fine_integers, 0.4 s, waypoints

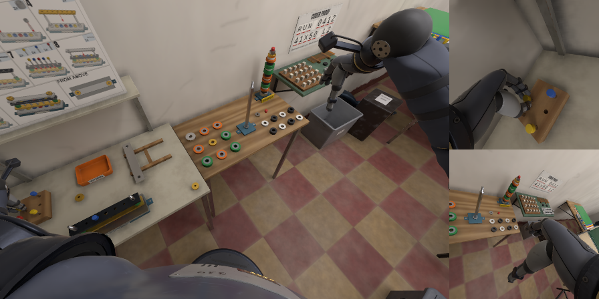R 600 -197 1188, 0 0 -100, 100 0 0, 96, tips 15 -12 123, 21 106 124, 4 106 125, -13 107 122, -28 104 102. L 186 782 863, 0 0 -100, 22 -98 0, 9, tips 15 -35 124, 23 -59 126, 6 -58 125, -10 -40 64, -21 -39 58. Base. Camera 121 14 1521, 57 10 -82, 18 -98 0
59963,-19702,118804,-22209,-22217,8,9600,1495,-1205,12306,2111,10565,12424,395,10633,12532,-1254,10668,12163,-2815,10436,10223,18569,78177,86339,-31225,-3403,-7,896,1505,-3493,12406,2341,-5940,12553,622,-5839,12525,-975,-4016,6436,-2145,-3911,5825,0,0,0

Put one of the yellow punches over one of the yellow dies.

59923,-19739,118837,-22207,-22217,3,9600,1492,-1200,12307,2112,10562,12425,393,10631,12533,-1256,10666,12164,-2816,10434,10224,18495,78173,88887,-31223,-3413,-57,0,1520,-4161,12201,2347,-5733,12521,615,-5523,12390,-972,-4011,6016,-2045,-4011,5525,-123,12,-2
